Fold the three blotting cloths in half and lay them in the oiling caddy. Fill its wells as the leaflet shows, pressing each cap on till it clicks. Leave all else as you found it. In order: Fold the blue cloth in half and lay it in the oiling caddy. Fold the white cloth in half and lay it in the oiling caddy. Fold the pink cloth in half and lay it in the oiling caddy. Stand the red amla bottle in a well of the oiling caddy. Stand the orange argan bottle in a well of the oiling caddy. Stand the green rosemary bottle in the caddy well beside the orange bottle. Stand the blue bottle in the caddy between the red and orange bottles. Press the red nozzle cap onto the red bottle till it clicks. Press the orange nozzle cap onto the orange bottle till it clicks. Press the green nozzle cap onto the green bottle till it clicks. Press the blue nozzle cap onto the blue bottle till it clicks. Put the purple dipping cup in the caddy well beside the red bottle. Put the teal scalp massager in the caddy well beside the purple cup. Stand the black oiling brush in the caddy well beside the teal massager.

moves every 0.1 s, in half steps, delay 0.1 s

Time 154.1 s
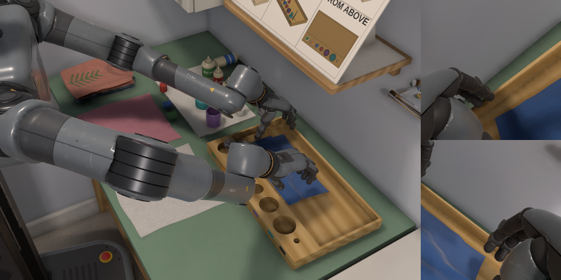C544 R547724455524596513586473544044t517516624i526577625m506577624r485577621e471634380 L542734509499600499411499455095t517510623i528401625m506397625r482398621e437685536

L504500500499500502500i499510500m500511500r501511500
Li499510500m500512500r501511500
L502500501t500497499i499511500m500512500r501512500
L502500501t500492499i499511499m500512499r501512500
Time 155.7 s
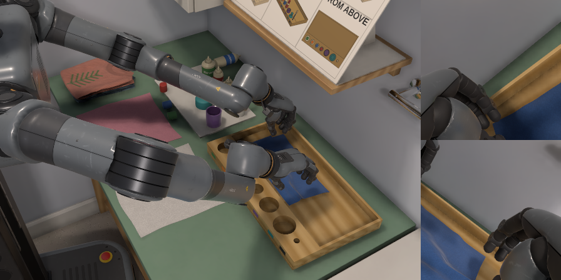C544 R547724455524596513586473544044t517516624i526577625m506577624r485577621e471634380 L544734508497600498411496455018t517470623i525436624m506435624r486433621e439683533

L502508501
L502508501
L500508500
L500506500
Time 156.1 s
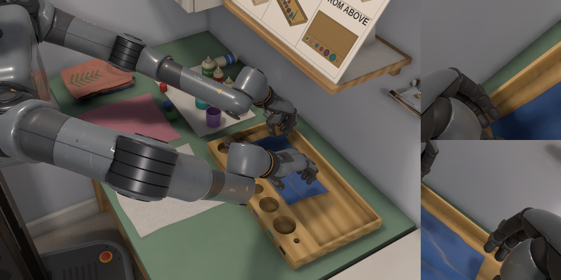C544 R547724455524596513586473544044t517516624i526577625m506577624r485577621e471634380 L545736508497600498411496455022t517472624i525434625m506434624r486433621e439683532

L500508500
L500508500
L498508499
L498508499
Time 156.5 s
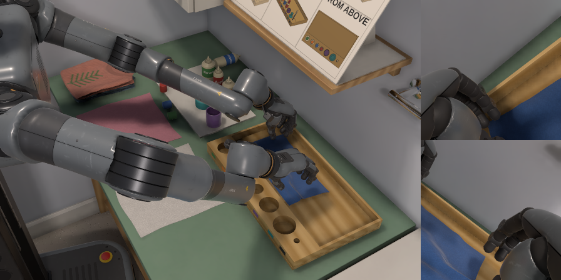C544 R547724455524596513586473544044t517516624i526577625m506577624r485577621e471634380 L545738508497600498411496455022t517472624i525434625m506434624r486433621e439683532

L500508500
L499508502
L499506502
L500508500
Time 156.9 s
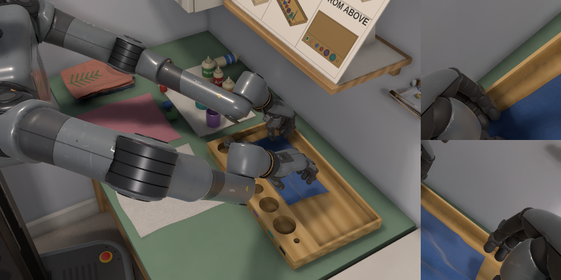C544 R547724455524596513586473544044t517516624i526577625m506577624r485577621e471634380 L545740508497600498411496455022t517472624i525434625m506434624r486433621e439683531

L500508500
L500504500
L500502500
L500502500
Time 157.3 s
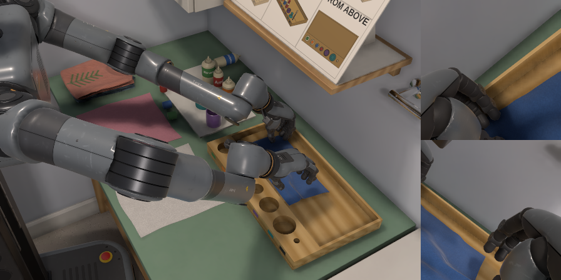C544 R547724455524596513586473544044t517516624i526577625m506577624r485577621e471634380 L545741508497600498411496455022t517472624i525434625m506434624r486433621e439684531

hold
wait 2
L500502500
hold
hold
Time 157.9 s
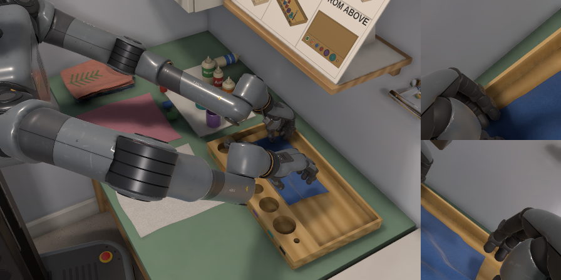C544 R547724455524596513586473544044t517516624i526577625m506577624r485577621e471634380 L545742508497600498411496455022t517472624i525434625m506434624r486433621e439684530

hold
L498502499
hold
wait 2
L500502500504500495500
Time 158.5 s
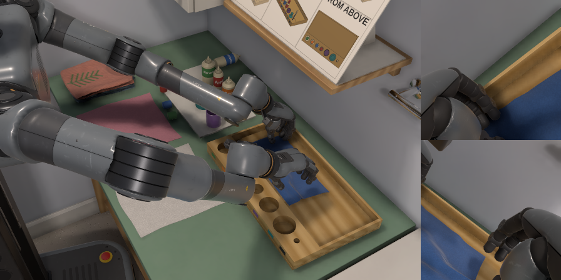C544 R547724455524596513586473544044t517516624i526577625m506577624r485577621e471634380 L545742508497600498411497455022t517472624i525434625m506434624r486433621e439684530

L500504500506500492500
hold
L499504502501500498500
L499504502
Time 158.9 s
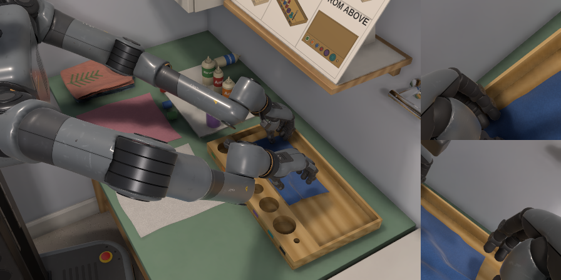C544 R546724455524596513586472544044t517516624i526577625m506577624r485577621e471634380 L545742508501600501411501455022t516473624i525434625m506434624r486433621e438685531

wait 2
Lt500494500i500505500m500504500r501506500
hold
Li499506500m500504500r501506500
Lt501494500i499506500m500504500r501506500
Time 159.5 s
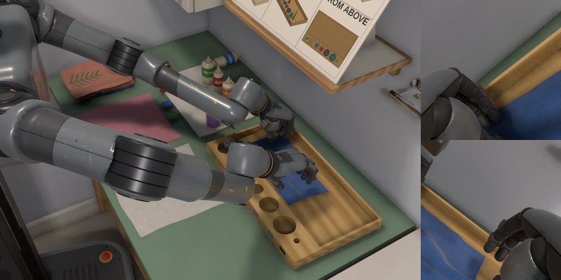C544 R546724455524596513586472544044t517516624i526577625m506577624r485577621e471634380 L544742508501600501411501455016t516470624i525437625m506437624r486437621e438685531

Li499506500m500504500r501506500
Lt501495500i499506500m500504500r501506499
Lt500494499i499506499m500505500r501506499
Lt500494499i499507499m500505500r501506500
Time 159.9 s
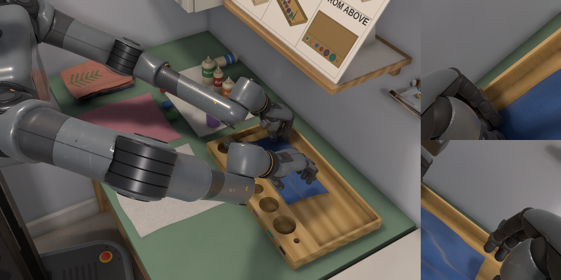C544 R546724455524596513586472544044t517516624i526577625m506577624r485577621e471634380 L544742508501600501411501455006t517465624i524444625m506441624r487444621e438685531

Lt500494499i499506499m500505500
Lt500495500i500505499m500505500r500505500
Lt500495500i500505499m500505500
Lt501494500m500505500
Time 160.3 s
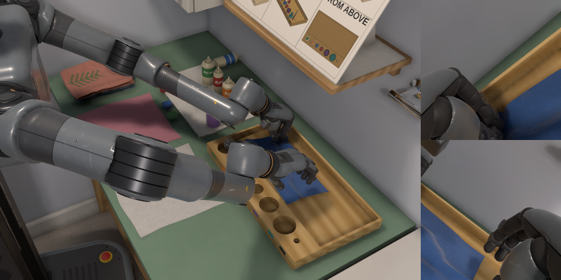C544 R547724455524596513586472544044t517516624i526577625m506577624r485577621e471634380 L545742508501600501411502455000t516461624i524449625m506447625r487450621e438685531

Lt501494500i500502500m500503500
Lt501492498i500504499m500502499
Lt502487495i499507497m500503498
Lt502486495i499509497m500504498
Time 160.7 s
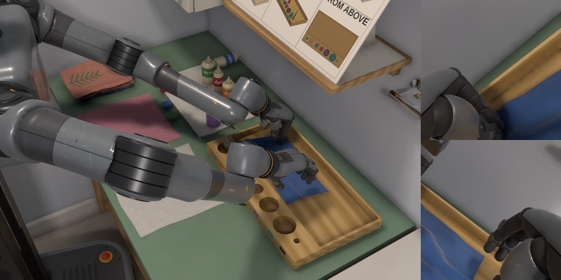C544 R547724455524596513586472544044t517516624i526577625m506577624r485577621e471634380 L545742508501600501411502455000t516459625i524449625m506450625r487453621e438685531

hold
hold
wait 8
L499498502t504479492i499513494m500506497
L499492502t506467484i498520490m500509495
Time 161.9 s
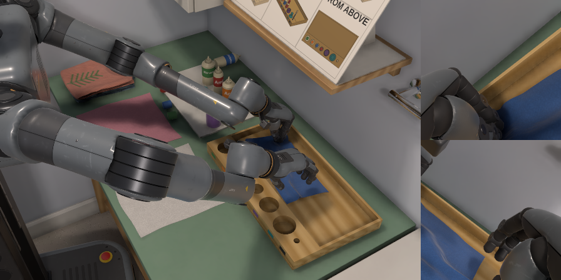C544 R547724455524596513586472544044t517516624i526577625m506577624r485577621e471634380 L544742508501600501411502455000t515458624i524450625m506451625r487453621e438685531

L501484503t507461479i498523488m500511494
L500480500i498523488
L494482498
L486484498501500498500m500512493
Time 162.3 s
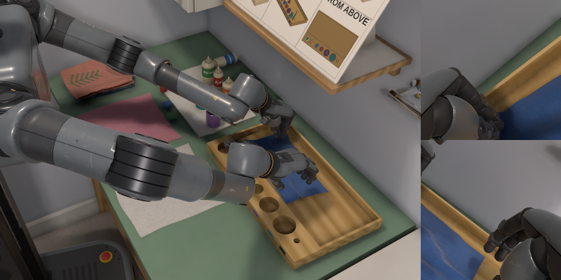C544 R547724455524596513586473544044t517516624i526577625m506577624r485577621e471634380 L544739508501600501411502455000t515455623i524450625m506450625r487453621e438685532

L474488500t502503500i500501499m500499499r500496500
L468490500501500498500i500499500e480514533
L464494498e481514531
L466496499t502490497i500506498m500502499
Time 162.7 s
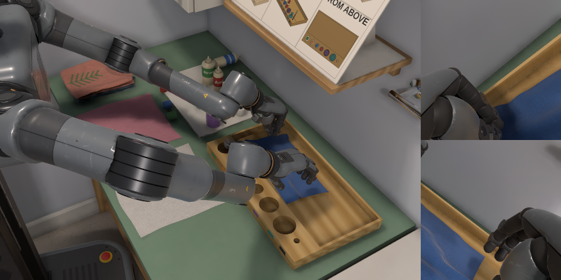C544 R547724455524596513586473544044t517516624i526577625m506577624r485577621e471634380 L539736508503600502411503455000t516458624i524448625m506449624r487450621e435688538

L473498497t503484494i499509496m500504498
L481500499t502489496i499506497m500502499
L489500500t501498499i500502499m500501500
Lt501500499i500501499m500500501
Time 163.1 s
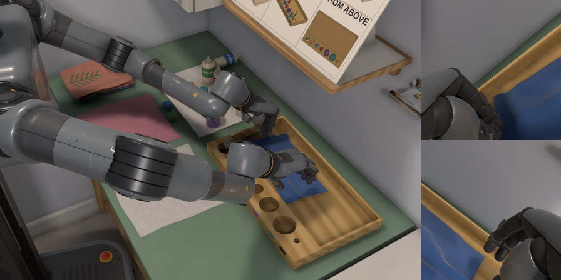C544 R547724455524596513586473544044t517516624i526577625m506577624r485577621e471634380 L533735508503600502411503455000t516456623i524448625m506449624r487449621e431690542

Lt501499499m500501500
hold
Lt501496499i500501500
Lt513492498i500494502m500496501r500499500
Lt533482491i504457502m500469508r499489504
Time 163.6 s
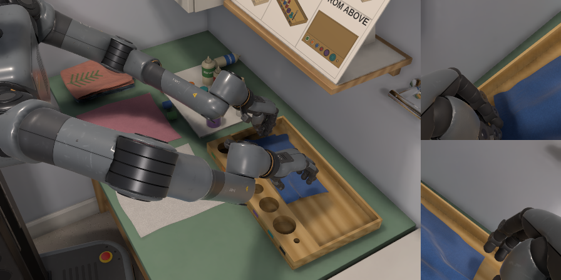C544 R547724455524596513586473544044t517516624i526577625m506577624r485577621e471634380 L533736508503600502411503454000t516458623i524447625m506450625r487449621e431691542

Lt545469478i507426486m500430500r496451503
Lt537459465i508425474m500412482r493424489
Lt511456459i506448469m500427469r493423474
Lt498469471m500462474r495452473
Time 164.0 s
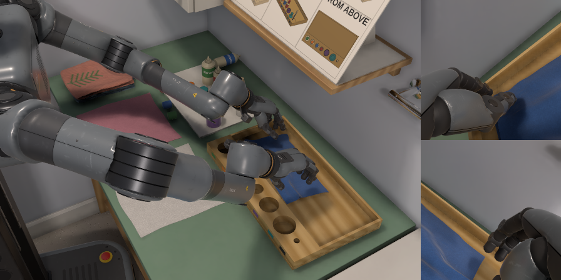C544 R547724455524596513586473544044t517516624i526577625m506577624r485577621e471634380 L533736508503600502411503455023t556437611i529393623m506403632r485421627e431691542

Lt491483486i501495495m500492493r498482485
Lt496496499i500501501m500505505
Lt495506509i499512511m500553521r503525516
Lt490514515i497522517m500595497r507577514
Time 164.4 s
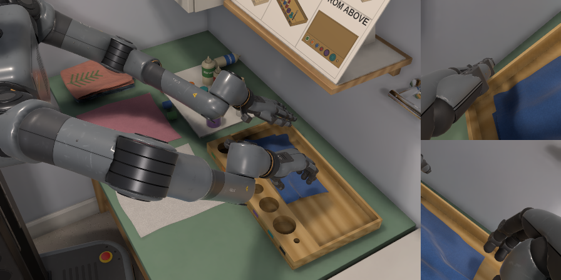C544 R547724455524596513586473544044t517516624i526577625m506577624r485577621e471634380 L533735508503600502411503455026t560400576i533360600m506354610r479359601e431691542

Lt480519516i497525517m500597457r509600476
Lt480517512i498517510m500559441r506576443
Lt486509505i499510505
Lt494505502i499505502m500502487
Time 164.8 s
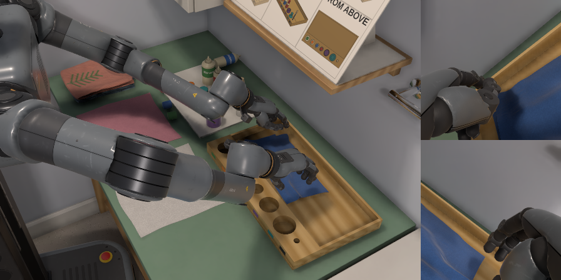C544 R547724455524596513586473544044t517516624i526577625m506577624r485577621e471634380 L533736508503600502411503455000t543417593i530385618m506459583r487460587e431691542

Lt497503501m500500493r500499493
Lt498502500m500499495
L502504501t499501501m500499496
L503508503t499500499
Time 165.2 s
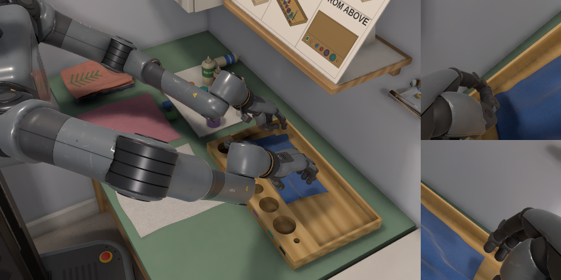C544 R547724455524596513586473544044t517516624i526577625m506577624r485577621e471634380 L533736508503600502411503455000t536422595i530389620m506461567r487463560e431691542

L503510503t500500499
L505514504
L505518504
L503520503
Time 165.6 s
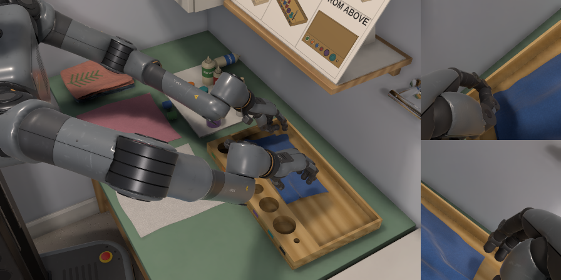C544 R547724455524596513586473544044t517516624i526577625m506577624r485577621e471634380 L534737509503600502411503455000t535423594i530390620m506460565r487462560e431691542

L501520503
L500518500
L500514500
L500508500
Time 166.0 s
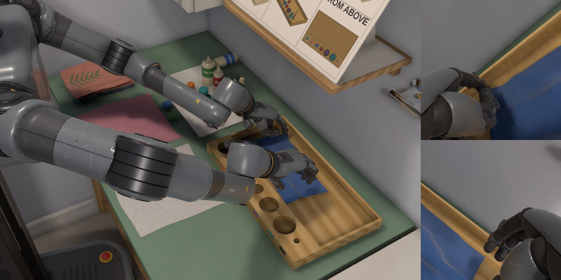C544 R547724455524596513586473544044t517516624i526577625m506577624r485577621e471634380 L534742509503600502411503454000t535423594i530390620m506460565r487462560e431692540

L500504500
hold
hold
hold
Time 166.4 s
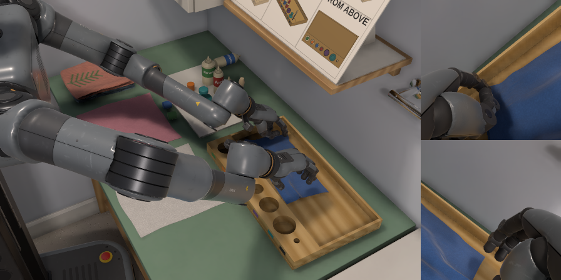C544 R547724455524596513586473544044t517516624i526577625m506577624r485577621e471634380 L534744509503600501411503454000t535423594i530390620m506460565r487462560e430692540

L500502500
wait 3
L500502500
L500504500
Li500501501
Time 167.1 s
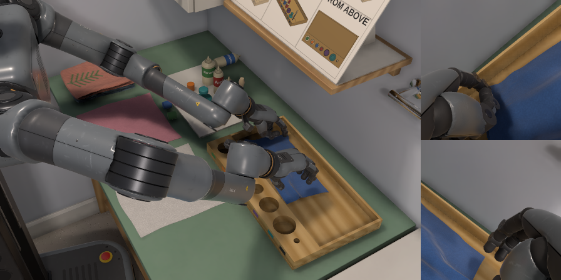C544 R547724455524596513586473544044t517516624i526577625m506577624r485577621e471634380 L535744509503600502411503454000t535423594i530390620m506460565r487462560e430692540

L498502499500500500500
hold
hold
L497502501
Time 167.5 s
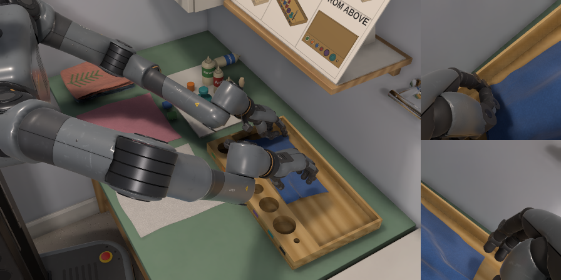C544 R547724455524596513586473544044t517516624i526577625m506577624r485577621e471634380 L534744509503600502411504454000t535423594i530389621m506460565r487462560e430692540

L496502500i500502500
L494502500
L490502498
L488502497i500502501
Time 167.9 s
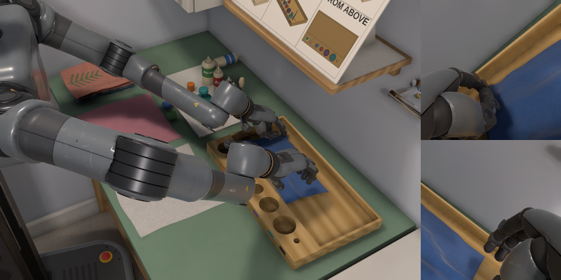C544 R547724455524596513586473544044t517516624i526577625m506577624r485577621e471634380 L534744509503600502411504454000t535423594i530389620m506460565r487462560e430693541

L486502497i500502501
L484502496
L485502494i500503501
L487502495
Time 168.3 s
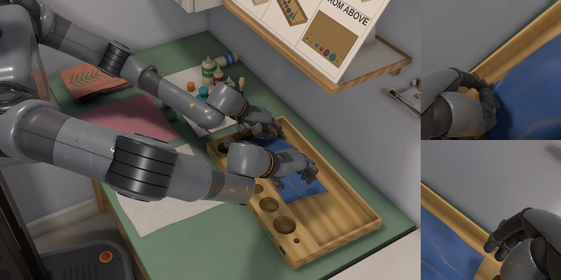C544 R547724455524596513586473544044t517516624i526577625m506577624r485577621e471634380 L531744508504600502411504454000t535423594i530389620m506460565r487462560e428694542

L486502497i500503501
L484502496
L485502494
L485502494e496500509
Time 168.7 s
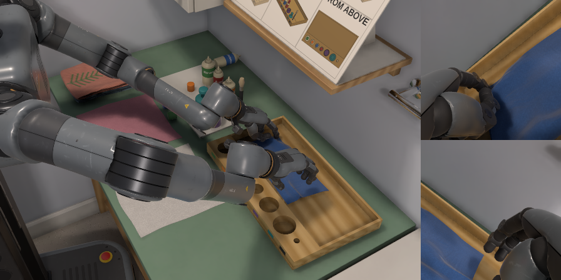C544 R547724455524596513586473544044t517516624i526577625m506577624r485577621e471634380 L528744507504600502411504454000t535423594i530390620m506460565r487462560e426696543

L484502496
L486502497i500503502
L486502497
L489502495
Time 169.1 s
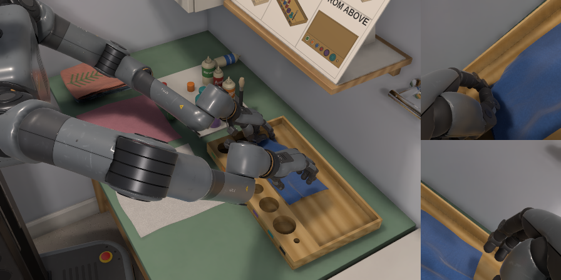C544 R547724455524596513586473544044t517516624i526577625m506577624r485577621e471634380 L524744506504600502411504454000t535423594i530389620m506460565r487462560e424696545

L491504496
L492504499i500504501
L494504500
hold
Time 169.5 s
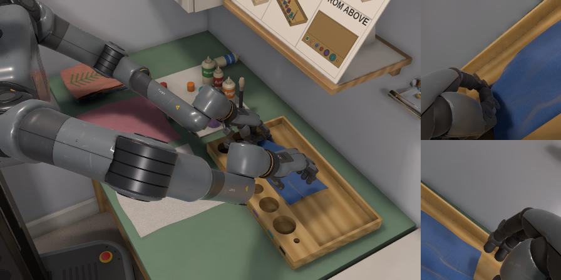C544 R547724455524596513586472544044t517516624i526577625m506577624r485577621e471634380 L522744505504600502411504454000t535423594i530389621m506460565r487462560e423697545

Li500504501
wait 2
L498500499
L496498498
L496498498
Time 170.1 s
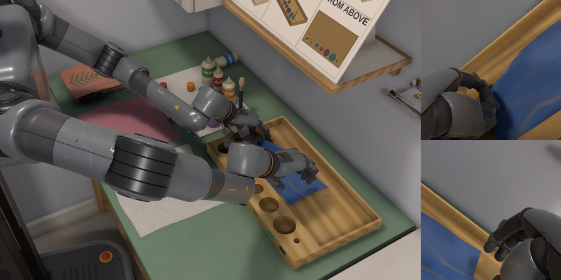C544 R547724455524596513586473544044t517516624i526577625m506577624r485577621e471634380 L522744505504600502411504454000t535423594i529391621m506460565r487462560e423697545

L494498498
L493498497i500501500
L493498497
L493500497
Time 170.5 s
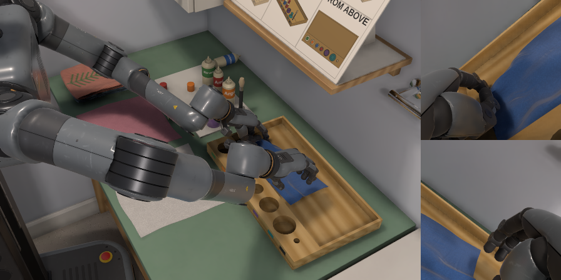C544 R547724455524596513586473544044t517516624i526577625m506577624r485577621e471634380 L520743505503600501411504454000t535423594i529392621m506460565r487462560e422698546

L494502498i500499500
L496504498i500498500
L499504497i500498500
L501504498
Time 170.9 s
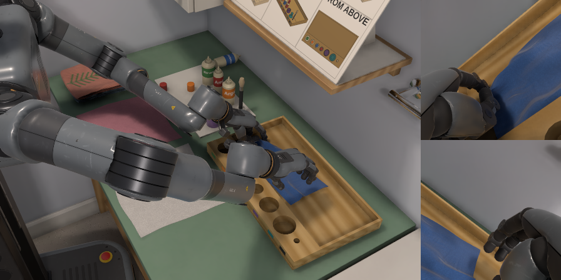C544 R547724455524596513586473544044t517516624i526577625m506577624r485577621e471634380 L519744504503600502411504454000t535423594i529391621m506460565r487462560e422698546

Li500499500
L501502503
L503502503
L507502503i500501500
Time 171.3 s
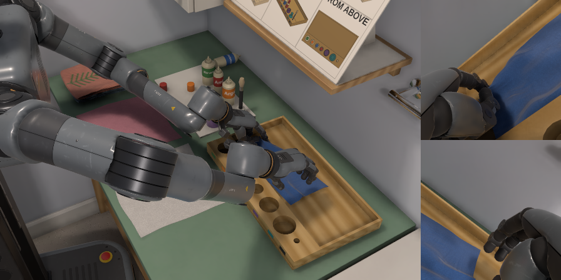C544 R547724455524596513586473544044t517516624i526577625m506577624r485577621e471634380 L519744504504600502411504454000t535423594i530389621m506460565r487462560e422698546

L509502504
R500500500 L511502505i500502500
L513502505
L513502505
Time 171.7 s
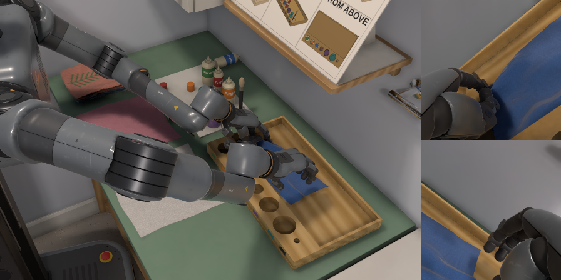C544 R546724455524596513586473544044t517516624i526577625m506577624r485577621e471634380 L522744505503600502411504454000t535423594i530390620m506460565r487462560e423698545

L515502506
L515502506
L515502506
L515500506
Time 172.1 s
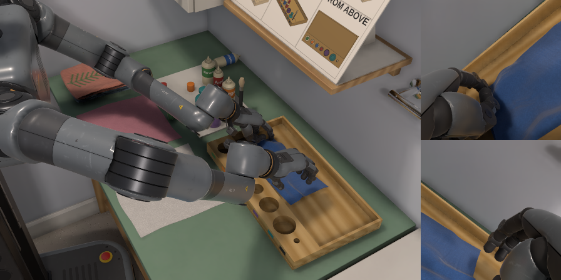C544 R546724455524596513586472544044t517516624i526577625m506577624r485577621e471634380 L525744506503600502411504454000t535423594i529390620m506460565r487462560e424697544

L513502505
L511502505
L511500505
L509502504
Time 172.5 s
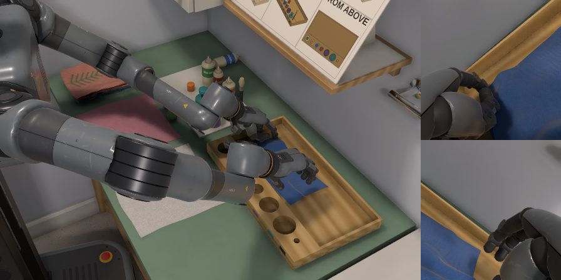C544 R547724455524596513586473544044t517516624i526577625m506577624r485577621e471634380 L527744507503600502411504454000t535423594i529390620m506460565r487462560e426695543

L507502503i500500501
hold
hold
hold
L500496500
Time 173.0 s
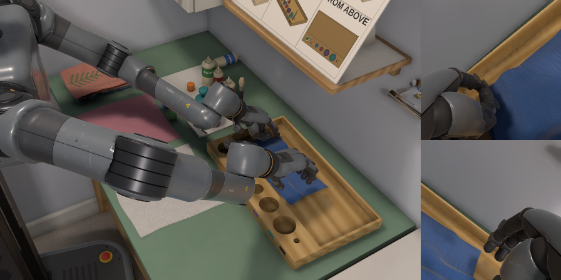C544 R546724455524596513586472544044t517516624i526577625m506577624r485577621e471634380 L529744508504600502411504454000t535423594i530390621m506460565r487462560e427695543

L500490500
L502484501
L499478502500504500500i500500499
L493478501500510500500
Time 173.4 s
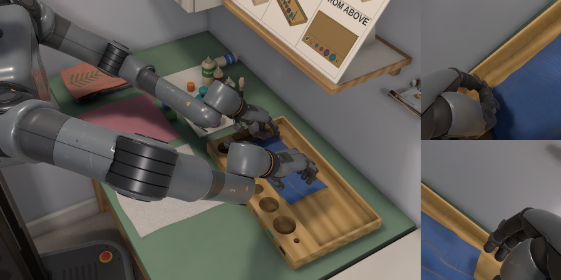C544 R547724455524596513586473544044t517516624i526577625m506577624r485577621e471634380 L529742508503600502411503454000t535423594i529390621m506460565r487462560e427694543

L487482501500514500500
L480482501500516500500e488496530
L473484502500516500500
L464488503499516502500
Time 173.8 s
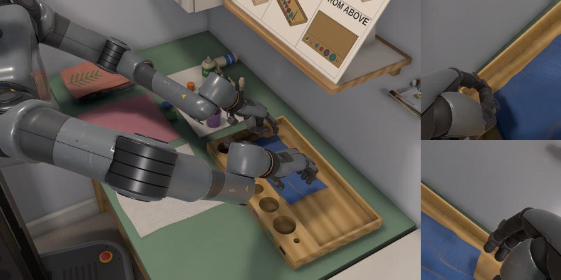C544 R547724455524596513586473544044t517516624i526577625m506577624r485577621e471634379 L526738508504600502407504463000t535423594i530390620m506460565r487462560e425694548

L457490504499516502500
L457492504500514500500
L462496504500510500500
L471498503499508502500
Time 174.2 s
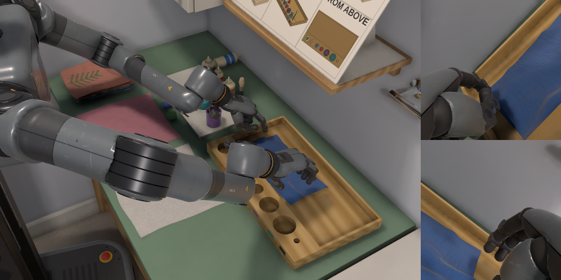C544 R547724455524596513586473544044t517516624i526577625m506577624r485577621e471634380 L519735509504600501404504474000t535423594i530390620m506460565r487462560e418695556

L480500502499506502500
L488500502
L496500500
hold
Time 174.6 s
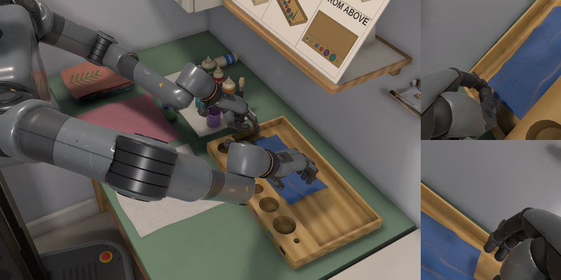C544 R547724455524596513586473544044t517516624i526577625m506577624r485577621e471634380 L513735509503600501402503479000t535423594i530390620m506460565r487462560e414696559

hold
hold
Rt516506501i501511500m500505501r500501500
Rt542527493i503532495m500520503r499512501
Rt553549478i506553482m500545498r497534497
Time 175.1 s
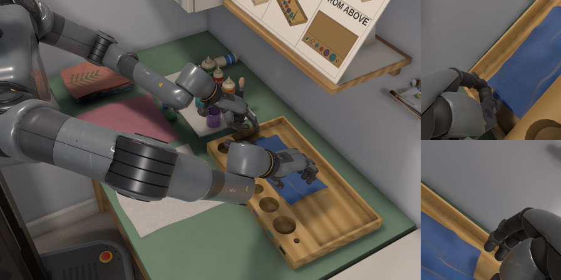C544 R547724455524596513586473544046t525519624i527583625m506579625r485578621e471634380 L512735509503600500402503479000t535423594i530390620m506460565r487462560e414696559

Rt538565461i505549477m500560485r495552487
Rt505564456i504534477m500549480r495552476
Rt488543470
Ri501505496m500511491r499510492
